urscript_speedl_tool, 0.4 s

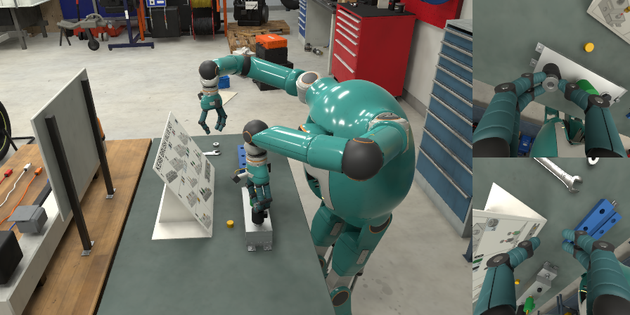R -114 653 1398, 0 100 -1, 76 0 65, 34, tips 0 -26 145, 12 25 147, -12 25 147. L 39 694 950, 1 100 0, -45 0 90, 17, tips 0 18 145, 12 -16 146, -12 -16 147. Base. Camera 830, -2 49 87, 100 4 0

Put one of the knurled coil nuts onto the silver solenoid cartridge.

speedl(in_tool([0.000, 0.000, 0.000, 0.00, 0.00, 0.00]), a=5) # right
rq_move(187) # right
set_thumb([0.000, 0.000, 0.000]) # right
set_index([0.000, 0.000, 0.000]) # right
set_middle([0.000, 0.000, 0.000]) # right
speedl(in_tool([-0.002, 0.001, 0.000, 0.02, 0.01, 2.21]), a=5) # left
rq_move(251) # left
set_thumb([0.000, 0.000, 0.000]) # left
set_index([0.000, 0.000, 0.000]) # left
set_middle([0.000, 0.000, 0.000]) # left
set_base([0.000, 0.000, 0.000])
